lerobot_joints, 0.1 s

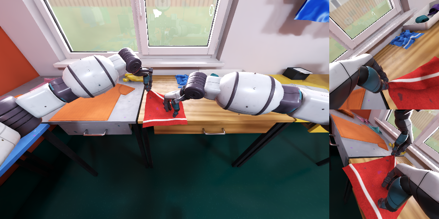R joints 117 45 -88 114 58 -58 41, 737 -38 781, 1 2 -100, 82 57 2, 39, tips 21 28 153, 30 87 155, 5 87 155. L joints 111 38 -70 93 52 -69 40, 909 111 839, 6 -1 -100, -97 23 -6, 0, tips 21 -49 154, 30 -67 156, 5 -61 155. Torso joints 267. Base. Head 0 42. Camera 265 0 1222, 74 0 -67, 0 -100 0
{"right_j1.pos": 117.2, "right_j2.pos": 44.9, "right_j3.pos": -87.6, "right_j4.pos": 113.9, "right_j5.pos": 58.3, "right_j6.pos": -58.1, "right_j7.pos": 41.5, "right_grip.pos": 32, "right_thumb_x.pos": 21.3, "right_thumb_y.pos": 28.3, "right_thumb_z.pos": 153.3, "right_index_x.pos": 29.8, "right_index_y.pos": 87.1, "right_index_z.pos": 154.6, "right_middle_x.pos": 5.4, "right_middle_y.pos": 87.3, "right_middle_z.pos": 154.6, "left_j1.pos": 111.2, "left_j2.pos": 37.9, "left_j3.pos": -69.9, "left_j4.pos": 92.6, "left_j5.pos": 52.3, "left_j6.pos": -68.8, "left_j7.pos": 40.4, "left_grip.pos": 0, "left_thumb_x.pos": 21.3, "left_thumb_y.pos": -48.6, "left_thumb_z.pos": 154.4, "left_index_x.pos": 30.1, "left_index_y.pos": -67.3, "left_index_z.pos": 155.5, "left_middle_x.pos": 5.0, "left_middle_y.pos": -61.2, "left_middle_z.pos": 155.1, "t1.pos": 266.8, "forward.pos": 0.0, "left.pos": 0.0, "turn_left.pos": 0.0, "pan.pos": 0.1, "tilt.pos": 41.9}

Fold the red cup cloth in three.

{"right_j1.pos": 117.1, "right_j2.pos": 44.9, "right_j3.pos": -87.6, "right_j4.pos": 113.9, "right_j5.pos": 58.1, "right_j6.pos": -57.9, "right_j7.pos": 41.6, "right_grip.pos": 31, "right_thumb_x.pos": 21.3, "right_thumb_y.pos": 30.1, "right_thumb_z.pos": 153.3, "right_index_x.pos": 29.8, "right_index_y.pos": 87.5, "right_index_z.pos": 154.6, "right_middle_x.pos": 5.5, "right_middle_y.pos": 87.6, "right_middle_z.pos": 154.7, "left_j1.pos": 110.5, "left_j2.pos": 36.9, "left_j3.pos": -70.0, "left_j4.pos": 90.4, "left_j5.pos": 51.7, "left_j6.pos": -67.4, "left_j7.pos": 39.6, "left_grip.pos": 0, "left_thumb_x.pos": 22.5, "left_thumb_y.pos": -63.2, "left_thumb_z.pos": 149.9, "left_index_x.pos": 29.4, "left_index_y.pos": -57.3, "left_index_z.pos": 151.8, "left_middle_x.pos": 5.7, "left_middle_y.pos": -57.0, "left_middle_z.pos": 153.1, "t1.pos": 266.8, "forward.pos": -0.1, "left.pos": 0.1, "turn_left.pos": 0.0, "pan.pos": 0.0, "tilt.pos": 42.0}
